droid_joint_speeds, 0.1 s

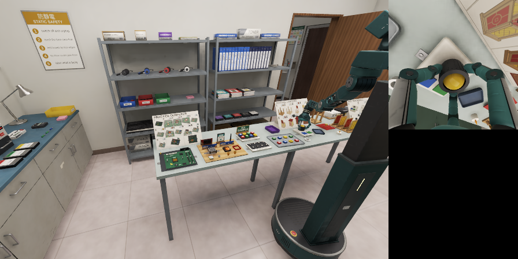R joints 20 43 39 23 -104 46, 544 -144 57, 6 -12 -99, 42 -90 14, 50, tips 0 -33 151, 28 16 152, -29 17 152. Torso joints 811. Base. Camera -782 1083 810, 88 -9 -46, -11 -99 -2

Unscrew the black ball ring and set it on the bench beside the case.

[-0.07, 0.18, -0.38, -0.54, -0.18, -1.18, 0.76, 0.000, 0.000, 0.000, 0.000, 0.000, 0.000, 0.000, 0.000, 0.000, 0.000, 0.000, 0.000, 0.00]
